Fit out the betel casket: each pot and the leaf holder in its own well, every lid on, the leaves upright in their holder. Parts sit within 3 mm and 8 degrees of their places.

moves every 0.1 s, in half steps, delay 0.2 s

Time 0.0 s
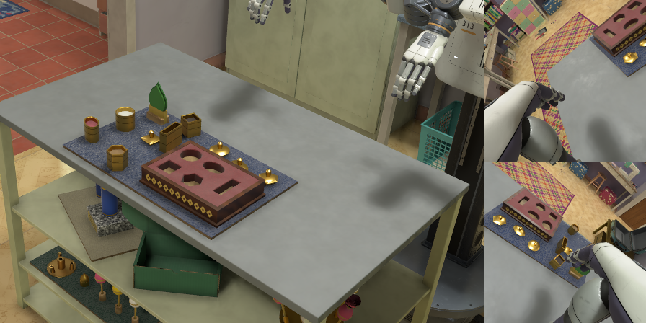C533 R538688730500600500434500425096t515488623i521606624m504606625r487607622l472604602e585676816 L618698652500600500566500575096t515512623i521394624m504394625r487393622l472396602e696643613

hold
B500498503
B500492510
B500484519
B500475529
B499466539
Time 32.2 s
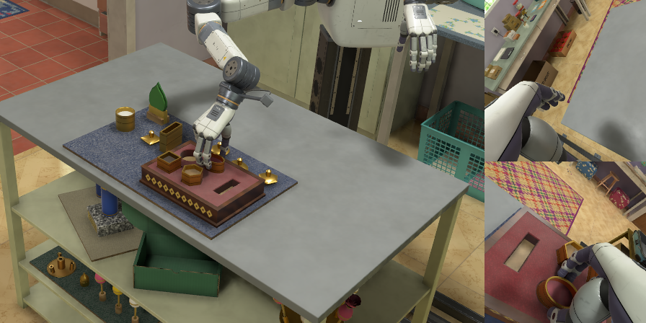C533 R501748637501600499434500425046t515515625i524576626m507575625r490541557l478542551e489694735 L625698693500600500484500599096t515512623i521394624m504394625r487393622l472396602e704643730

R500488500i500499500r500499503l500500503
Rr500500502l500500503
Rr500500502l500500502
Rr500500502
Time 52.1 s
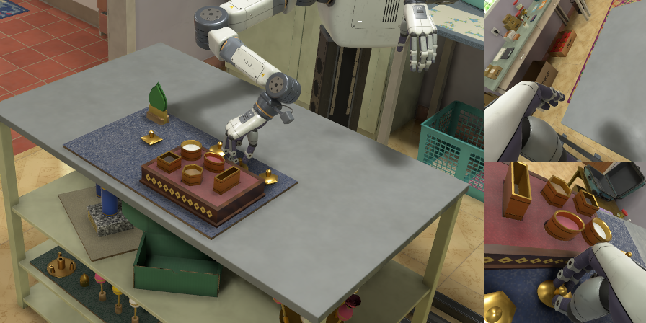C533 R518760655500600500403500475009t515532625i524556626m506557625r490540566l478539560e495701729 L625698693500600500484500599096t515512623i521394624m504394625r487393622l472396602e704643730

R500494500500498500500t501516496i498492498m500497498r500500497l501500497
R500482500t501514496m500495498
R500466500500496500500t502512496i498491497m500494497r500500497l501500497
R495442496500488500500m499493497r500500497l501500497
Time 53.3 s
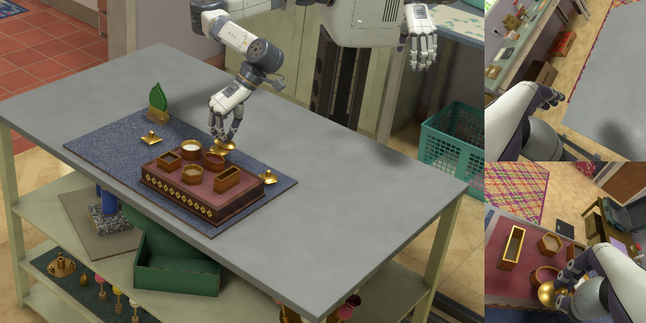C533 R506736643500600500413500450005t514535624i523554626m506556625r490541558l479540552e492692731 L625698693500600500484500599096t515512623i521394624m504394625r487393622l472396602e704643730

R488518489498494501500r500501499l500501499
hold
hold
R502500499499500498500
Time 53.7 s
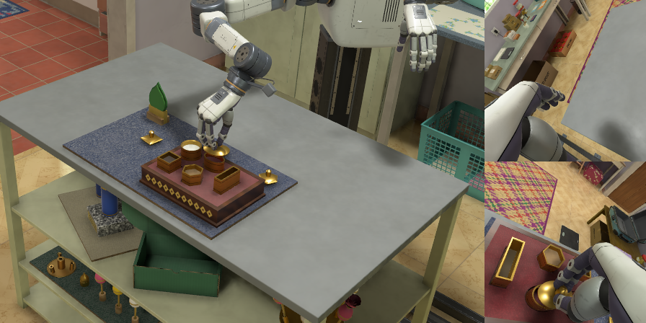C533 R501738638499600500417500444006t514535624i523554626m507556625r490542556l478541551e492693730 L625698693500600500484500599096t515512623i521394624m504394625r487393622l472396602e704643730

hold
R500500500
R500500500500502500500
R502500499496512500500
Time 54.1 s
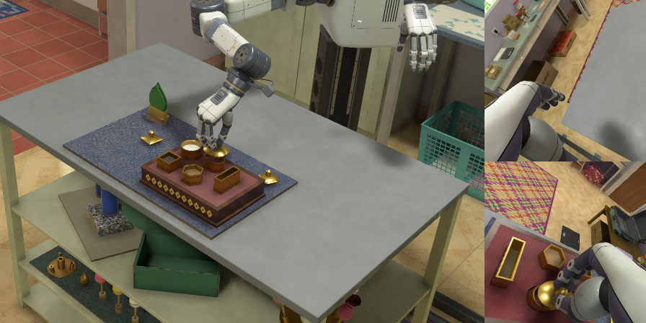C533 R501738637500600500417500444006t514535624i523554626m507556625r490542556l478541551e492693730 L625698693500600500484500599096t515512623i521394624m504394625r487393622l472396602e704643730

R504502500490520499500
R504506500493516500500
R500512500
R500516500
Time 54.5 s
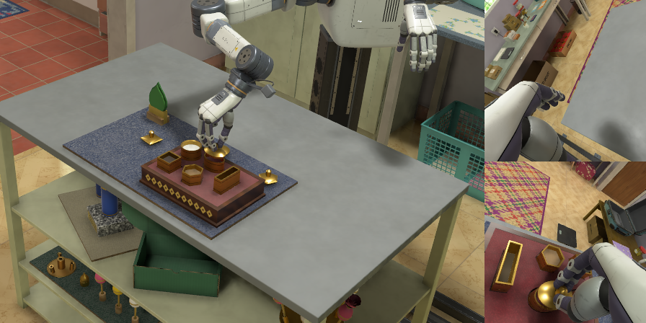C533 R502739637500600495412498452006t514535624i523554626m507556625r490542556l478541551e493693730 L625698693500600500484500599096t515512623i521394624m504394625r487393622l472396602e704643730

R500518500
R500516500
R500512500
hold
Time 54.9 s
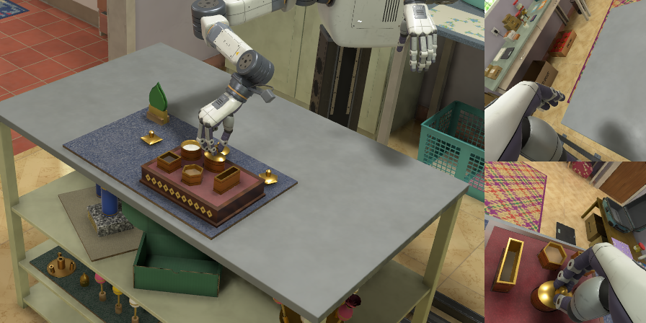C533 R502742637500600495412498453006t514535624i523554626m507556625r490542556l478541551e493694729 L625698693500600500484500599096t515512623i521394624m504394625r487393622l472396602e704643730

R500504500
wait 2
Rt502509498i499494498m499496499
R500502500t500501500i500500501m500499500
R500498500t500498500i500502500m500502500
R500492500t500496500i500504500m501504500
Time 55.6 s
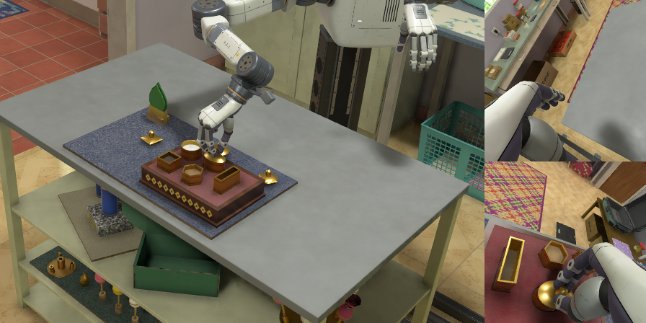C533 R502743637500600495411498454006t514535624i524554626m506556625r490542556l478541551e493695729 L625698693500600500484500599096t515512623i521394624m504394625r487393622l472396602e704643730

R500472500t500490499i500512499m500511499r500499502l500499501
R511454503500496500500t501488500i500516499m500514500r500497503l501497503
R547462508502490499500t501494500i500511499m500509500r500499506l501498505e503486493
R582482515503486501500r500499504e511494484
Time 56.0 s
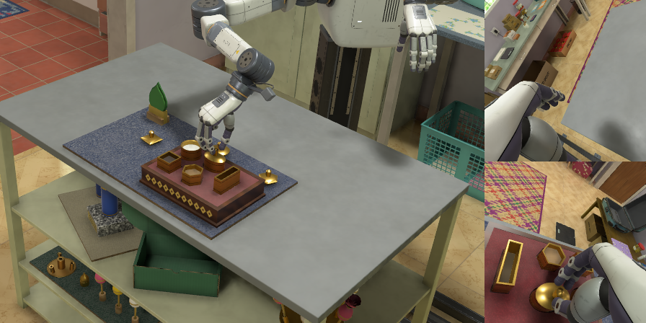C533 R502739637500600495412498453021t514527624i524562626m507564625r490542557l478541552e493694729 L625698693500600500484500599096t515512623i521394624m504394625r487393622l472396602e704643730

R601502514503484501500m500499500r500500503l500500502e517502478
R606518514503484501500t500501500r500500502l500500502e520508476
R598536514504484500500r500500502
R587550514504484500500r500500502
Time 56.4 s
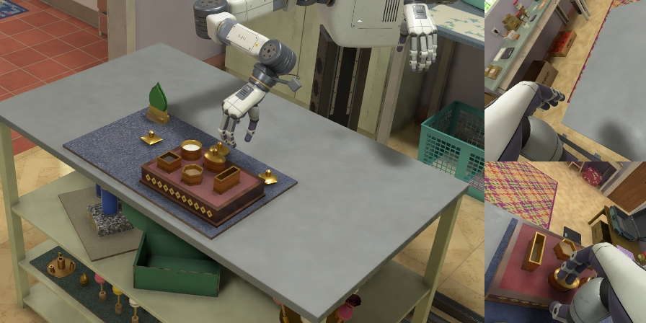C533 R519736640500600497417498445032t515523624i524570625m507570625r491540562l479539556e495693727 L625698693500600500484500599096t515512623i521394624m504394625r487393622l472396602e704643730

R564562512504486500500r500500502l500500502
R539564506503488501500r500500502
R518554503503492501500
R506536501502496499500
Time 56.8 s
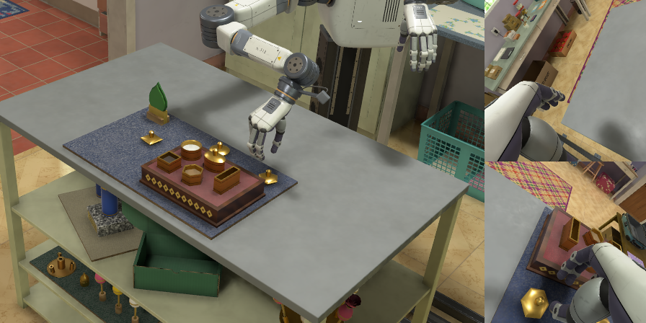C533 R535747643500600499423500436031t515524624i524570625m507569625r491540565l478539558e499697722 L625698693500600500484500599096t515512623i521394624m504394625r487393622l472396602e704643730

R500518500
hold
hold
hold
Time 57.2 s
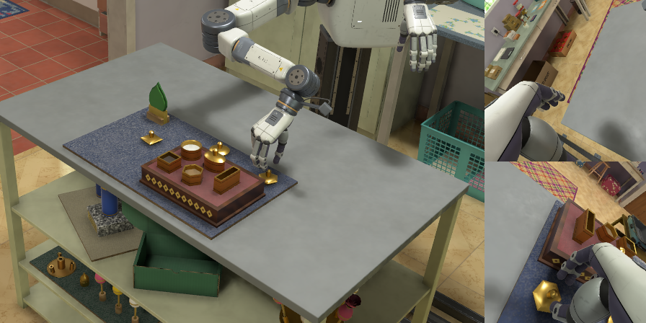C533 R537753643500600500425500434031t515524624i524570625m507569625r491540566l478539559e500700722 L625698693500600500484500599096t515512623i521394624m504394625r487393622l472396602e704643730

R500512500t500505500i500496500m500495500
R500526500498498501500
R500530500t500505500i500496500m500495500
R500524500500500500500t500505500i500496500m500495500
R500518500t500504500i500496500m500495500
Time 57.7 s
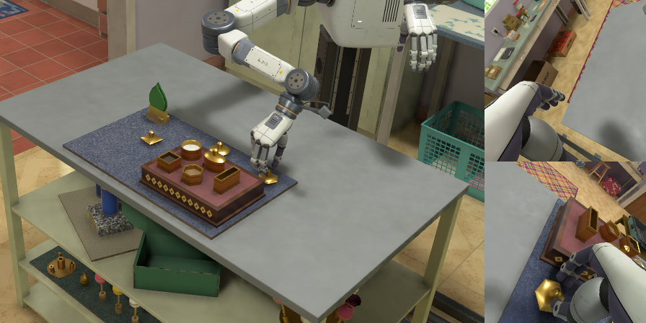C533 R537757643500600500426500433023t515528624i524567625m507565625r491540566l478539559e500701722 L625698693500600500484500599096t515512623i521394624m504394625r487393622l472396602e704643730

R500512500t500504500i500496500m500495500
R500506500t500505500i500496500m500495500
Rt500505500i500496500m500495500
Rt500503500i500495500m500495500
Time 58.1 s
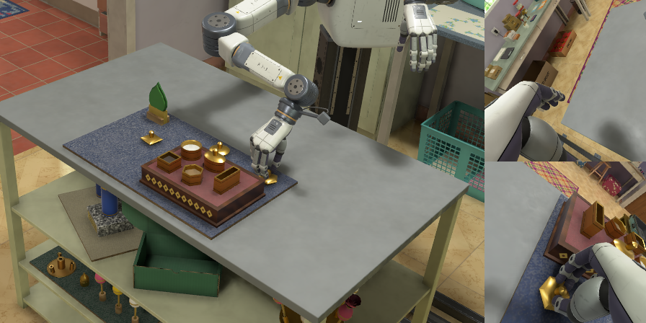C533 R537760643500600500425500433013t515533625i524562625m507559625r491540566l478539559e501703722 L625698693500600500484500599096t515512623i521394624m504394625r487393622l472396602e704643730

Rt500500499i500495500m499500500
Ri500495500
R500500500t500507498i499499499m499496498
R500494500t501515496i499497498m500493497r499501498l501501498
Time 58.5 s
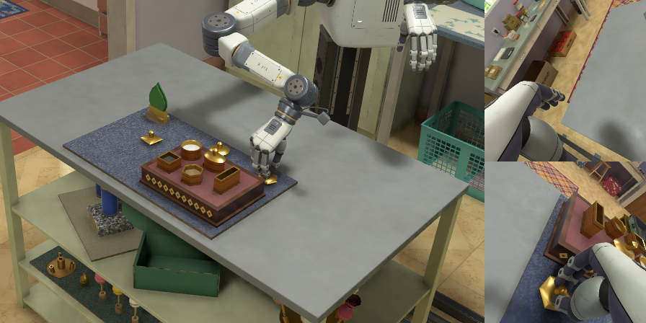C533 R537760643500600500425500433009t515533625i524557626m506557626r491540566l478539559e501703722 L625698693500600500484500599096t515512623i521394624m504394625r487393622l472396602e704643730

R500478500t501514497m500494498r500500497
R500456500i499495498l501501497e494478499
R497428499t501512496i499494498m500493497r500500497
R488406496500502500500r500500497l500500498
